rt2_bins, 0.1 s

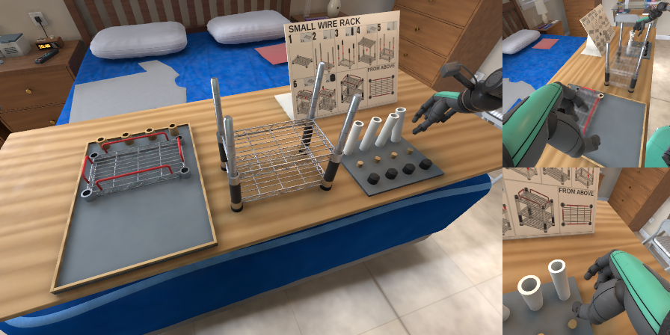R 733 -402 269, 8 31 -95, 95 -30 -2, 26, tips 15 19 124, 15 75 125, 7 43 74, -10 40 66, -21 39 60. L 383 434 499, -20 -43 -88, -91 42 0, 27, tips 15 -17 124, 15 -76 125, 7 -44 74, -10 -40 66, -21 -40 59. Base. Head 6 39. Camera 145 9 681, 68 8 -73, 10 -100 -1

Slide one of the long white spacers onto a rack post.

0 130 133 125 128 128 129 200 128 128 128 128 128 128 128 128 128 128 128 128 128 128 128 128 128 128 128 128 128 182 128 128 128 128 128 128 128 128 128 128 128 128 128 128 128 128 128 128 128 128
